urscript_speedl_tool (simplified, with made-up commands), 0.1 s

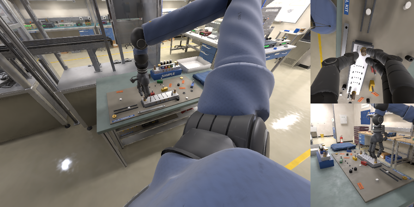R -77 484 589, 0 100 0, -50 0 87, 18, tips 0 -21 177, 15 20 178, -15 20 178. Base. Head -48 44. Camera 586, 0 70 72, 100 0 0

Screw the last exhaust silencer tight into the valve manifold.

speedl(in_tool([-0.008, 0.003, 0.000, 0.00, 0.00, -1.63]), a=5)
rq_move(223)
set_thumb([0.000, 0.000, 0.000])
set_index([0.000, 0.000, 0.000])
set_middle([0.000, 0.000, 0.000])
set_base([0.000, 0.000, 0.00])
set_head([0.00, 0.00])
